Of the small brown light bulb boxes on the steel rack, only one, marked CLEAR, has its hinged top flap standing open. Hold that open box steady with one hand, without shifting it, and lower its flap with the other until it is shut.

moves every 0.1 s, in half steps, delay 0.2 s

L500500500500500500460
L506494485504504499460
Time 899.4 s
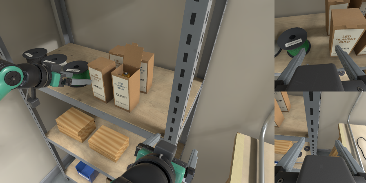C538 R519594312541554574588500452080e465569213 L443594382541554574588500452080e390574284

R502502499502500499500 L517484464508510499460
R504504501 L535472435515518499500
R508508499504502499500 L556458411521528499500
R508508499503502497500 L574448402525534500460
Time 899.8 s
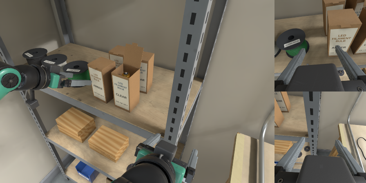C538 R519594312541554574588500452080e464569213 L446592377544551574585502448074e387574280

R510510499505502496500 L589442403527540499460
R510508499 L602438416527542499460
R510508499506500498500 L610438428527544499469
R508508499 L619440442525544500500
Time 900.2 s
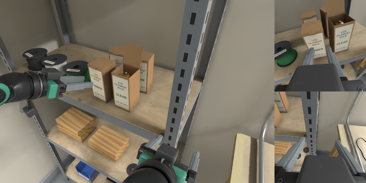C538 R521596312542551575587500451080e464569213 L459582360559540570573511432017e381573275

R508508499506502498500 L626444454524544502500
R508510499 L630448466524544502500
R508510499505502496500 L634452477524544502500
R508508499 L629458487522542501500
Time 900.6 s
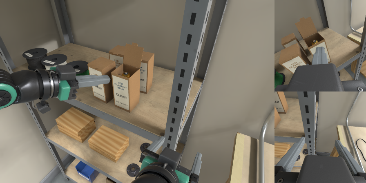C538 R522597312543549576587500451080e463569213 L477574352573532560556521420000e384573280

R508506499503500497500 L616466494520538502500
R506504500 L595474499515532501500
R504504501502500499500 L573482502513526500500
R503504501502500499500 L547488503509518501500
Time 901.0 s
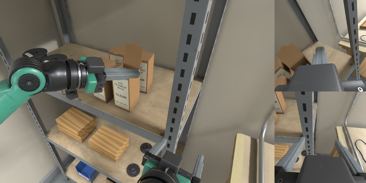C538 R524598311544546577587500450080e462569213 L500567350586526544535533412000e400573291

L524494502
hold
hold
hold
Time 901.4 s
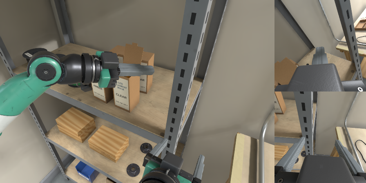C538 R524599312545545577587500450080e462569213 L506565350589524538528536411000e404572294

B500501500
B501508500
L500500500 B503519500
B505532500
B507543500
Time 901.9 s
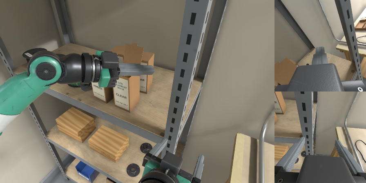C538 R523599312545545577587500450080e461569214 L505565351589524538528536411000e403572295

B509553500
B510559500
B510562500
B510562500
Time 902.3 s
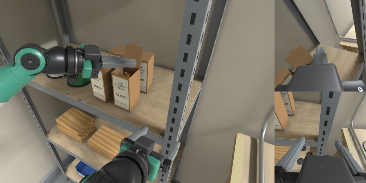C538 R509599323544545577587500450080e447569225 L491565361589524538528536411000e389572306

B510560500
B509555500
B507546500
R501500497 B506536500
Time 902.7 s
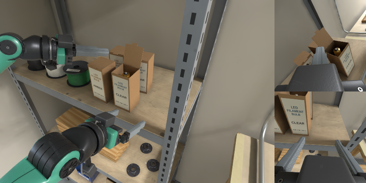C538 R487599340545545577587500450080e425569242 L469565379589524538528537411000e368572322

B504524501
B502512501
hold
hold
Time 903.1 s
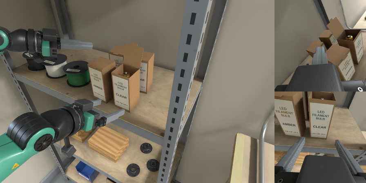C538 R473599351544545577587500450080e411569253 L455565390589524538528537411000e353572333

hold
hold
hold
R516504528 L522500503503506503500
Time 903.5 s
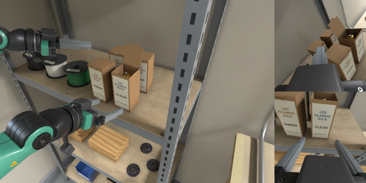C538 R474599351544545577587500450080e411569253 L456565389589524538528537411000e354572333

R532510557 L544502506506512506500
R547514581 L570502512510518509500
R549514587 L580502512512522511500
R548514583 L587502512512524511500
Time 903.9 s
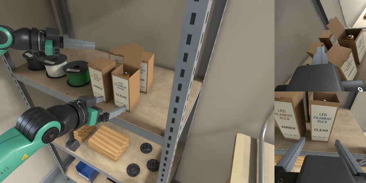C538 R477600356545545577587500450080e414570256 L460565390590525535523539411000e356571335

R543512574 L589502512512524511500
R533510558 L591504511512524511500
R525508542500498500497 L589506512512522511500
R515504524 L582510512510518509500
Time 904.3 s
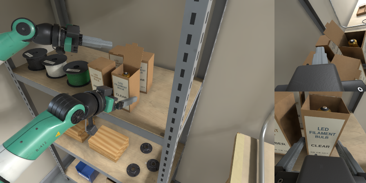C538 R485602370545545577587500450080e423573270 L475566392593529524509547412000e368565343

R506502513500500500497 L571514509505514507500
R501500504 L560518507502510506500
R500500500500500500497 L549516506
L538514506
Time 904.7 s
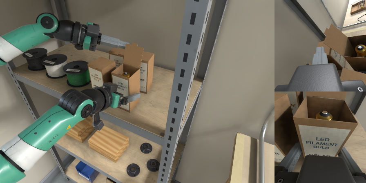C538 R488603374544545577587500451075e427574275 L489568394593532516497551414000e379556350

R500500500500500500497 L527510503501502502500
L515508501
R500500500500500500497 L507504502
hold
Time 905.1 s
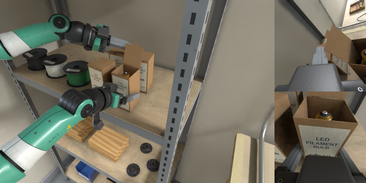C538 R488603374544545577587500450069e427574275 L495570395593534514494551414000e386550353

hold
hold
L494494487498500501500
L486488473494498502500
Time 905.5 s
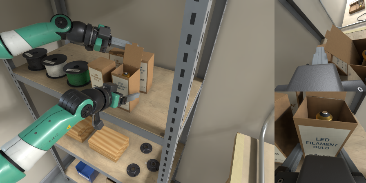C538 R488603374544545578587500451067e427574275 L496570395593534514494552415000e387549353

L477480457490494501500
L469476447487490498500
L466478444482488498500
L466486444480486498500
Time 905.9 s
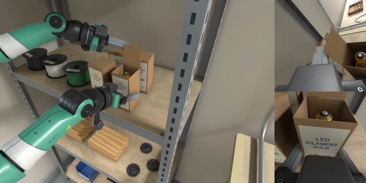C538 R488603374544545578587500451067e427574275 L492568389592535515496547412000e383554349

L468494450478486499500
L472502455478484497500
L475508460476484498500
L477512464476484498500
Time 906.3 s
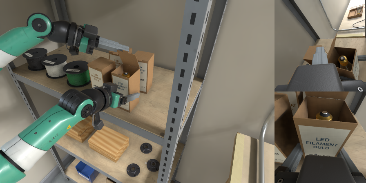C538 R488603374544545578587500451067e427574275 L487566381591536518503538408000e379559344

L480516467477484500500
L481520470478484499500
L485522476478486497500
L486526477478486497500
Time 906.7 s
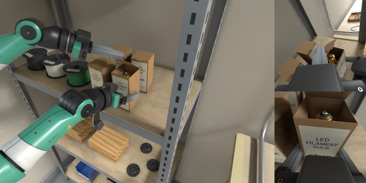C538 R488603374544545578587500451067e427574275 L483568375590538522513525404000e375563339

L487528481478484497500
L490530484478484499500
L492526488480486498500
L495524491483488500500
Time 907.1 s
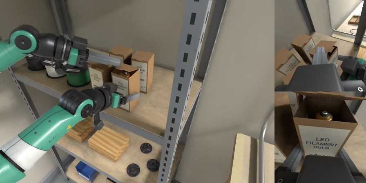C538 R488603374544545578587500451067e427574275 L481572371588540525522512403000e372565335

L496520495485490499500
L497514497489494499500
L497508499494496500500
hold
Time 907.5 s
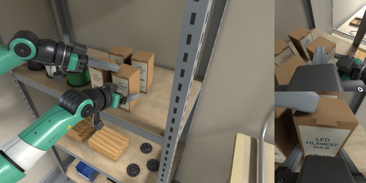C538 R488603374544545578587500451067e427574275 L480576370587542527529502404000e371566334

hold
hold
R500500500500500500513 L493494498500498500500
L485480499501496497500
L470466498504494492500
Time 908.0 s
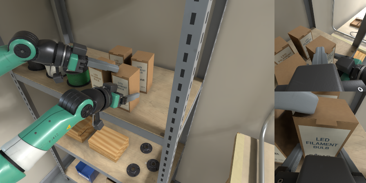C538 R488603374544545578587500451067e427574275 L480576369587542527530500405000e370566334

R497500499 L456458496505492490500
R491498486 L444466490505492490500
R483496468 L435476489503492490500
R470494443 L430486486503492490500
